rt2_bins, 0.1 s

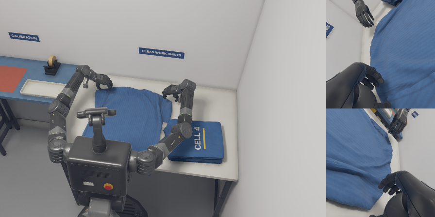R 680 -289 866, 21 0 -98, 21 98 5, 60, tips 15 9 124, 21 84 125, 4 84 125, -13 84 121, -28 87 109. L 691 164 872, 20 0 -98, -17 99 -3, 40, tips 15 -20 124, 21 -74 125, 4 -74 125, -12 -75 122, -28 -77 109. Base. Camera -762 -369 2444, 65 6 -76, 13 -99 4

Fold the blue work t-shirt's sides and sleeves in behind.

0 128 129 125 128 128 128 96 128 129 128 128 128 128 128 128 128 128 127 128 128 127 128 128 129 125 128 128 128 148 128 128 128 128 128 128 128 128 128 128 128 128 128 128 128 128 128 128
